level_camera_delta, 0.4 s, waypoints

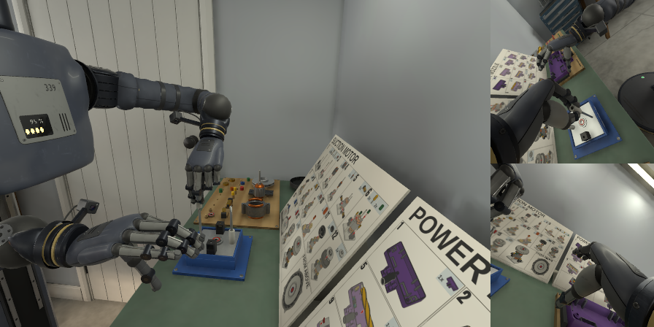R -110 246 313, 77 64 2, 64 -76 -11, 96, tips 15 -12 123, 21 106 124, 4 106 125, -13 107 122, -28 104 102. L -109 227 516, -5 100 0, 14 1 99, 5, tips 16 -34 124, 24 -54 126, 6 -54 125, -10 -43 56, -22 -42 51. Base. Camera 372, 0 28 96, 100 1 0

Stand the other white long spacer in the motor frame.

R500500500t500500500i500500500m500500500r500500500l500500500 L500544500500500500495t502489497i498508497m500502499r500500500l501500501 B500500500
